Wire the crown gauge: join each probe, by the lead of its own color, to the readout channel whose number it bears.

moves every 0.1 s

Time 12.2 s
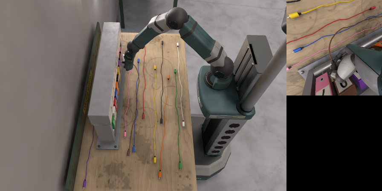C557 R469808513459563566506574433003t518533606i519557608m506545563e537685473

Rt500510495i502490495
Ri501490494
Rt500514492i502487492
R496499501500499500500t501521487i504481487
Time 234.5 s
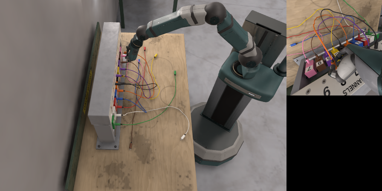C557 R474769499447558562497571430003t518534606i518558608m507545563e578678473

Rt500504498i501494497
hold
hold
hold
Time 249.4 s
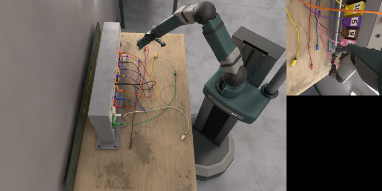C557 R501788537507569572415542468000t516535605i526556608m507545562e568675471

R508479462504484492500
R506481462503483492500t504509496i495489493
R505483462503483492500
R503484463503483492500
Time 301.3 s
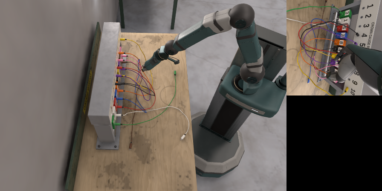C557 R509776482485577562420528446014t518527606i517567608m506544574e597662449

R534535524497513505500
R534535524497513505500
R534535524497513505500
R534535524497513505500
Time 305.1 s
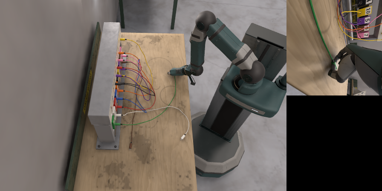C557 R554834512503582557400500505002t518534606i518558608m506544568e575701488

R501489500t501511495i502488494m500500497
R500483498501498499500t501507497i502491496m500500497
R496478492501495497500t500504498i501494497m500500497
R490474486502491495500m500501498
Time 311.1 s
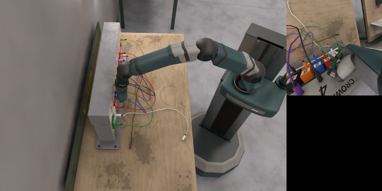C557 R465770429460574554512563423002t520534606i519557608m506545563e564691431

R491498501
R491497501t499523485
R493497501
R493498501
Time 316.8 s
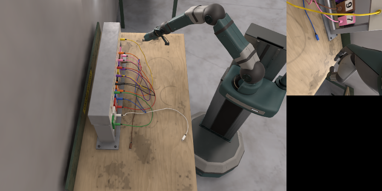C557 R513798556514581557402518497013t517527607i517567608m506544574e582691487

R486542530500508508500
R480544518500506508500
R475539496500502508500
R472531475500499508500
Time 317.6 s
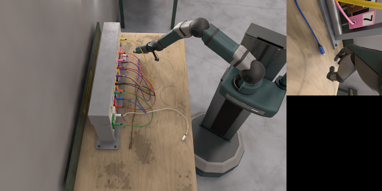C557 R496824549501584555400500502013t517527607i517567608m506544574e570711488

R487504470499495500500
R491503479500497500500
R495502489500498500500
hold
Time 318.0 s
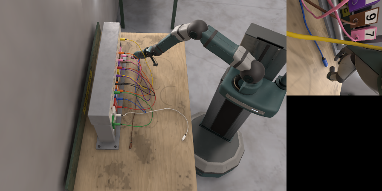C557 R492826540498584555400500497013t517527607i517567608m506544574e567711484

hold
hold
hold
R499500496
R498500494500499500500
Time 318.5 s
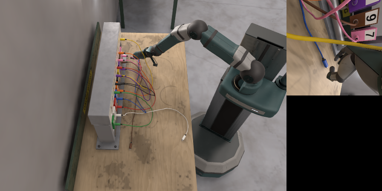C557 R491826539498584555400500496013t517527607i517567608m506544574e567711484

R498500495
hold
hold
hold
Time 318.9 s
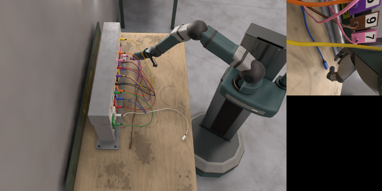C557 R491826538497584555400500495013t517527607i517567608m506544574e567711483

R501506501
R501512501
R501516500
R501516500t500505500i500495500
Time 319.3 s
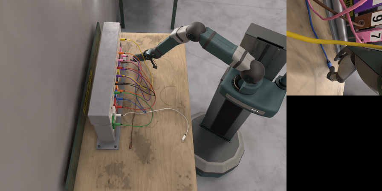C557 R491831538498584555400500495013t517527607i517567608m506544574e566714484

R501514500
R500511500i501495500
R500507500i501494500
R500503499
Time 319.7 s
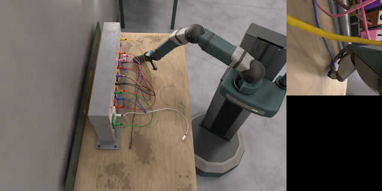C557 R491835538497584555400500496005t517532607i518560608m506544574e565718485

R501503499t500502500i500495500
Rt500503500i500495500
R501503500499500499500t500500499i500498499
R501504500t501502498i501496498m500500498
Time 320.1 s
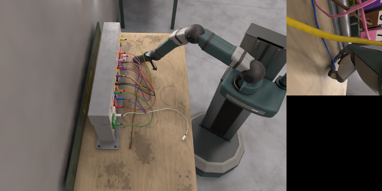C557 R491835538498584554400500496004t517532607i518558608m506544574e565718484

Rt501504497i501494497m500500497
R502503499500500500500m500500497
Rt501505498i501493498m500500497
Rt501505498m500500497
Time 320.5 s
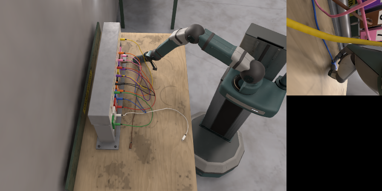C557 R491835538497584554400499496003t517533606i518558607m507544570e565718484

Rt501507497i501492497m500500497
R502500500t501510495i502489495m500500497
R503497500i502489494m500500497
R508494499t501511494i502488494m500500497
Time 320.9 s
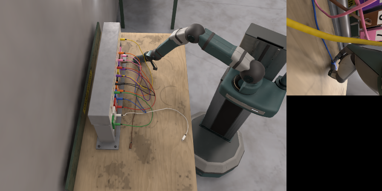C557 R492834538498584554400500496002t517533607i518558608m507544566e565717484

R514492496500501500500t501508496i502491496m500500497
R523494493t501505497i501494497
R532496491500502500500m500501498
R542497489500503500500
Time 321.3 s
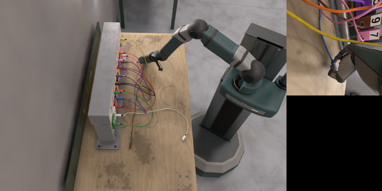C557 R500832535498584554400500498002t518533607i518557608m507544564e568710484

R549498487500503500500t500506497i501493497
R552498486500503499500t500508496i501492496
R552499486500504499500i502491495
R553499487500504500500t501510495i502490494
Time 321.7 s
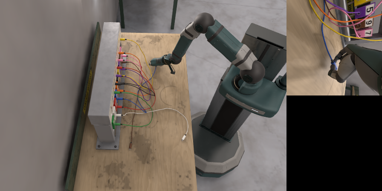C557 R524831528501584554400500503003t518533607i518557608m507545563e573701485

R553499487500505500500t501511494i502489493
R552498487500505499500t501512494i502488493
R552498487500505499500
R552498487500506499500
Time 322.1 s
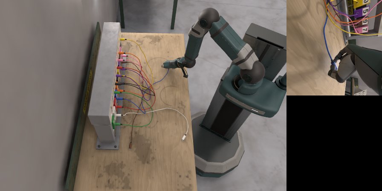C557 R544830522505584554400500509003t518533607i518557608m507545563e578696488

R552499487500506499500
R549499486500506499500
R541498482
R516495476501495497500
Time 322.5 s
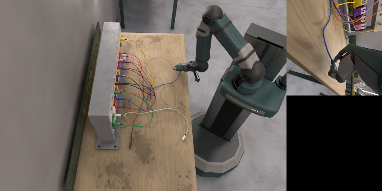C557 R565829514509584554401501516003t518533607i518557608m507545563e583695491

R490492470502487494500t501510495i502490494
R476490466502483493500t500506496i501493496
R474489466502482494500t500506497i501494497
R475488466502483495500t500505497
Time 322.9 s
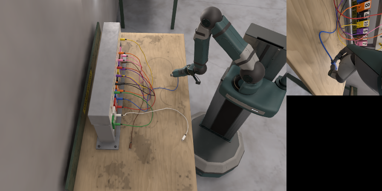C557 R556825501502581558401509491003t518533607i518557608m507545563e578689481

R476487464502483495500t500506497i501493496
R476486463502482494500t500505498i501494497
R477485463502482494500t500506497
R479484462503482495500t501507497i502492496
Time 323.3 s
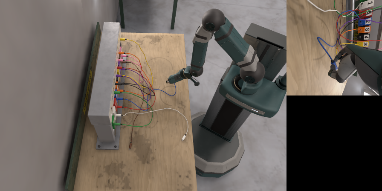C557 R546818486494579561408518467003t517533607i518557608m507545563e577682467

R480483462503482496500t501508496i502491495
R481481461503482496500t500507497i501492496
R482480461503483495500t500508496i501492495
R484480461503483495500t501509495i502490494
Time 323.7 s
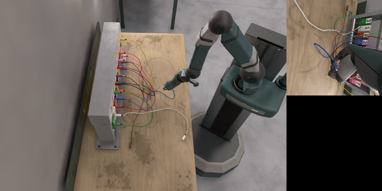C557 R539811472484577562419525447003t517533607i518557608m507545563e580674454

R485479460503482496500t501510494
R485478460504482496500t501512494i502488493
R486477460504483496500t501511494
R486476459504483496500
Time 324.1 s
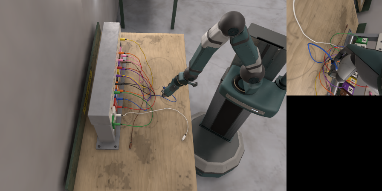C557 R532801454472575560439534428002t517534607i519557608m507545563e588666444

R486475459504483496500
R485474459504482497500
R483473458504482497500
R481472459505483496500
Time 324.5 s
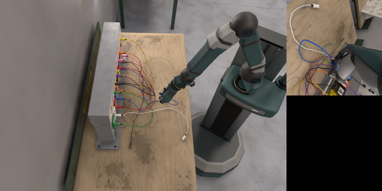C557 R524789437460573556462542418002t517534607i519557608m507545563e597661436

R478471460505483496500
R474473462505484497500
R469474465504486498500
R463477469504488497500
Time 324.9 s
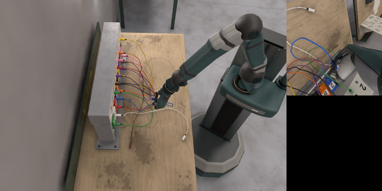C557 R512778422451571551482550415002t517534607i519557608m507545563e600660432

R458480475505489497500
R454484481505491497500
R451488486504492498500
R448491492504493498500
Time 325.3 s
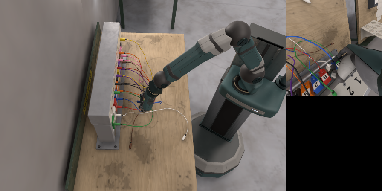C557 R492771415448569550496556417002t517534607i519557608m507545563e590666429

R450494496504494498500
R469497499
R489499500
Rt501509495i502490493
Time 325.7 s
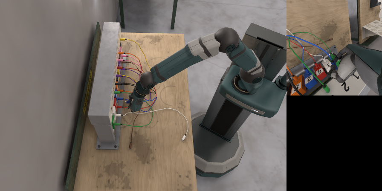C557 R481770414447569550500558419002t517534607i518557608m507545563e581673427

Rt501506497i502493496
Rt500505498
R494500500500499500500i501494497
R484499501501498499500
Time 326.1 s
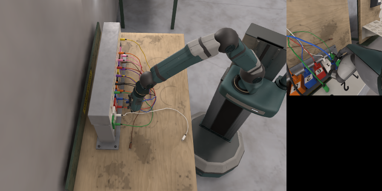C557 R480770414447569550500559419003t517533607i520557608m507545563e581673427

R477499501i500494496
R479501501t501505497i501493496
R487500500500500500500t501507496i501492495
R495499500t501506497i501493496
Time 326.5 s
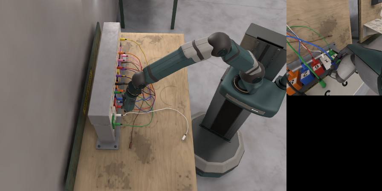C557 R472770415447569550502560420003t517533607i518557608m507545563e575678427

Rt501505498i501494497
hold
hold
R496500500500503494500
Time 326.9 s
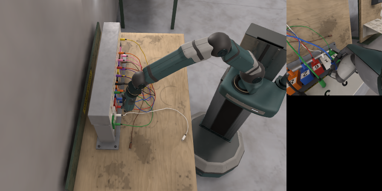C557 R472770415447569550502560420003t518533607i518557608m507545563e575678427

R492501500500506489500
R489502500500505492500
R489501501500503497500
R492499501
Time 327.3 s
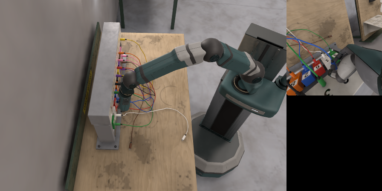C557 R468770415458574553503559419003t518533607i518557608m507545563e569685426

R493499500
R494501500i501494496
R496500500
R497499500
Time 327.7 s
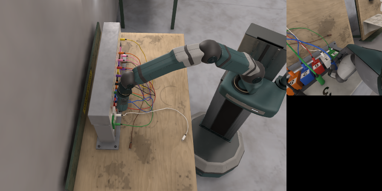C557 R466770415458574553503559419003t518533607i518557608m507545563e567687426

R497500500
R497500500
Rt500507497i502492496
Rt500508496
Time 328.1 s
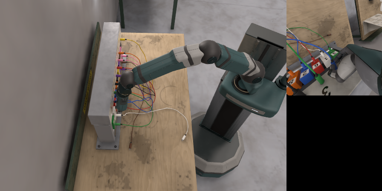C557 R465770415458574553503559419003t519533607i519557608m507545563e567688426

Rt500509495i502490495
R499501500t499510495i501490494
Rt500514493i502487492
R496499500500500499500t501521487i504480486m500500501
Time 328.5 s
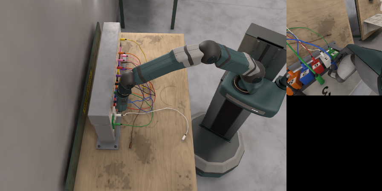C557 R465770415458574553503559420003t518533607i518557608m507545563e567688426

R493498501501499498500t502523485i505478484
R491498501t502524485
R491497501m500500499
R492497501i505477483
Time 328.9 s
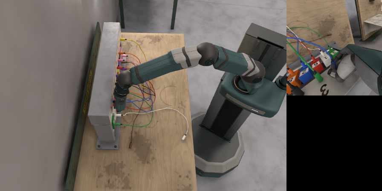C557 R464770415459574553505560420002t520534607i519557608m507545563e564691425

R493497501500501500500
R493498501
R492498501
R492498500
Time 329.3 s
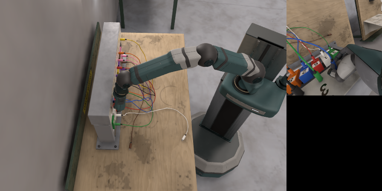C557 R463770415460574553505560420002t520535607i519557608m507545563e564692425

R491498500
hold
R491497501
hold
hold
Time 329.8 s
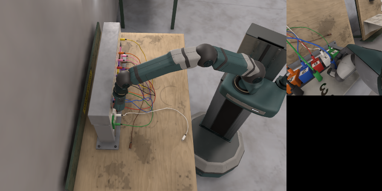C557 R463770415460574553505560420001t521535606i519557608m507545563e563693425

R497499500
R502500500500500500500
R503500500
Rt500523484
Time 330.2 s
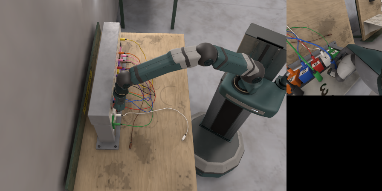C557 R463770415460574553505560420001t520535607i518557609m507545563e564691425

Rt500522485i505478483
R501500500t501522485
Rt501518489i504482488
R500500500t500507497i501493497
Rt500499500i500501500
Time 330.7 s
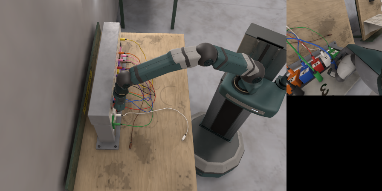C557 R463770415460575553505560420002t520535607i518557609m507545563e564692425

Rt500497500i500503500
Rt500495500i500505500
R500500500t498491500i499510499m500499505
R501499499t497492501i499508499m500498507
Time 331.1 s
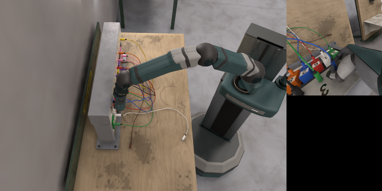C557 R463770415460575553505560420013t519527607i518565609m507544565e564692425

R502496498t498498500i499504499m500499509
R504493496500499500500i500500499
R508490492m500501504
R512486490499499501500
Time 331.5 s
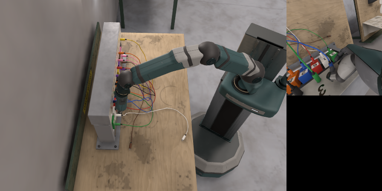C557 R466767413459575553506560420014t518527607i517567608m507543573e566689425

R517482492497504503500m500500502
R521479496495509505500
R524481501494512507500
R525486507493513507500
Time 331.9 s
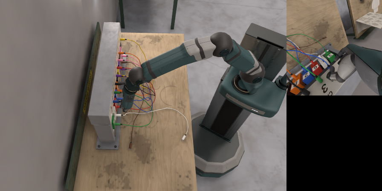C557 R475759412460575553490554416013t518527607i517567607m507543574e576677426

R525491511493513506500
R523493513494513505500
R520495511494511504500
R517497508495508504500
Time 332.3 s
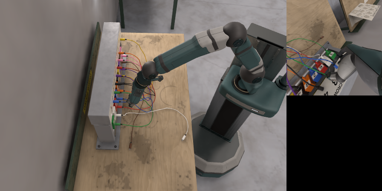C557 R484756417463577552472545415013t518527607i517567607m507543574e587668429

R510499504497505502500
R503500502
hold
hold
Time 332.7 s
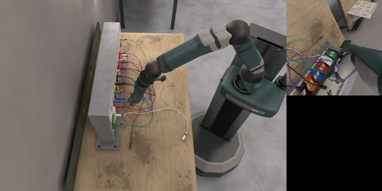C557 R486757417464577552469543415013t518527607i517567607m507543574e590666430

B499500501
B492500511
B479499528
R502499500 B466499546
